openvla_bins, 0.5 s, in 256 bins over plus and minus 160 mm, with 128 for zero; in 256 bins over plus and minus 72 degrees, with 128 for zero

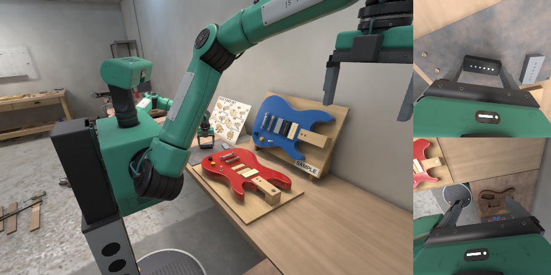R 277 -58 356, 6 91 41, 49 33 -81, 110. L -1 52 1381, 6 91 41, 100 -6 -2, 85. Base. Camera 655, -6 -91 -41

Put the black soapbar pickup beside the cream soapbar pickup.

128 128 128 128 128 128 255 148 94 63 127 118 124 174 128 128 128
